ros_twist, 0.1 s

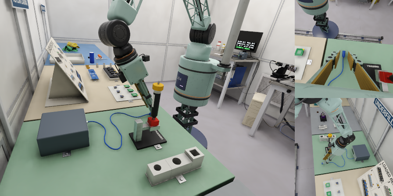R 577 344 60, -50 2 -87, 5 100 0, 36. Camera 897 906 394, -43 -80 -42, -90 43 10

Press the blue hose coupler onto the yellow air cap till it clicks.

twist: {linear: {x: -0.024, y: 0.005, z: -0.094}, angular: {x: 0.00, y: 0.00, z: 0.11}}
gripper: {position: 0.036}
